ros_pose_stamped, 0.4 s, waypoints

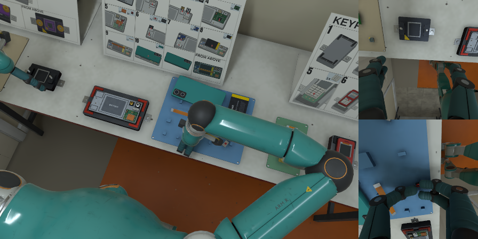R 385 -119 863, -2 13 -99, -99 12 4, 2, tips 0 -10 130, 12 10 131, -12 7 130. L 380 393 990, 1 -1 -100, 0 -100 1, 126, tips 0 75 145, 12 -74 147, -12 -74 147. Base. Camera 134 -175 1794, 31 10 -94, 29 -96 -1
right_pose: {position: {x: 0.3848, y: -0.1185, z: 0.8632}, orientation: {x: -0.659, y: 0.749, z: 0.054, w: 0.035}}
right_gripper: {position: 0.0015}
right_thumb: {thumb_x: 0.0000, thumb_y: -0.0102, thumb_z: 0.1298}
right_index: {index_x: 0.0115, index_y: 0.0098, index_z: 0.1312}
right_middle: {middle_x: -0.0115, middle_y: 0.0071, middle_z: 0.1297}
left_pose: {position: {x: 0.3799, y: 0.3926, z: 0.9902}, orientation: {x: 1.000, y: 0.000, z: 0.004, w: 0.004}}
left_gripper: {position: 0.1261}
left_thumb: {thumb_x: 0.0000, thumb_y: 0.0751, thumb_z: 0.1454}
left_index: {index_x: 0.0115, index_y: -0.0740, index_z: 0.1466}
left_middle: {middle_x: -0.0115, middle_y: -0.0740, middle_z: 0.1465}
base: {forward: 0.0000, left: 0.0000, turn_left: 0.000}

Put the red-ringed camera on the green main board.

right_pose: {position: {x: 0.3846, y: -0.1185, z: 0.8790}, orientation: {x: -0.659, y: 0.749, z: 0.054, w: 0.035}}
right_gripper: {position: 0.0000}
right_thumb: {thumb_x: 0.0000, thumb_y: -0.0084, thumb_z: 0.1284}
right_index: {index_x: 0.0115, index_y: 0.0066, index_z: 0.1299}
right_middle: {middle_x: -0.0115, middle_y: 0.0078, middle_z: 0.1296}
left_pose: {position: {x: 0.3798, y: 0.3925, z: 0.9905}, orientation: {x: 1.000, y: 0.000, z: 0.004, w: 0.004}}
base: {forward: 0.0000, left: -0.0001, turn_left: 0.000}
